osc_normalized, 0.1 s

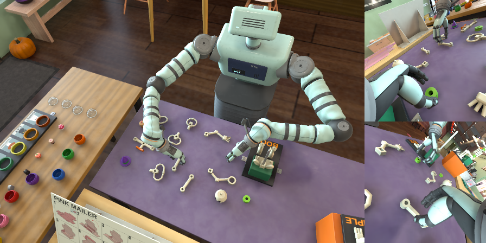R 635 -161 37, 0 1 -100, 3 100 1, 29, tips 13 18 105, 17 60 106, 4 60 105. L 510 59 36, -10 -33 -94, -96 29 0, 43, tips 12 -11 104, 18 -67 105, 4 -68 105. Base. Camera 1064 135 1098, -49 -28 -82, -41 91 -7

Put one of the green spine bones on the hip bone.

[0.000, 0.000, 0.000, 0.000, 0.000, 0.000, 0.28, 0.000, 0.000, 0.000, 0.000, 0.000, 0.000, 0.000, 0.000, 0.000, 0.000, 0.005, -0.032, 0.000, 0.000, 0.000, 0.16, 0.000, 0.000, 0.000, 0.000, 0.000, 0.000, 0.000, 0.000, 0.000, 0.000, 0.000, 0.000]
